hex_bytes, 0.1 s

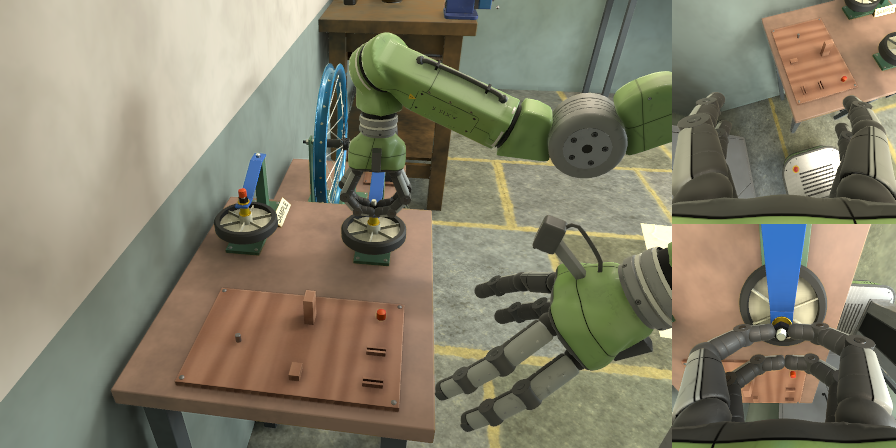R 62 479 734, -1 100 -8, 100 0 -10, 11, tips 19 -16 130, 18 12 130, -18 7 127, -18 -7 127. L 137 376 339, -65 70 28, 44 5 90, 126, tips 18 74 147, 18 -74 147, -18 -74 147, -18 74 147. Base. Camera 1333, -1 56 83, 100 1 0

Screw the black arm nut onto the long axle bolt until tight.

8037D4802835802ABAFFF80080D8008007EC7FE8007F37FF80080D7FF800800800800800800000800800800800800800800800800800800800800800800
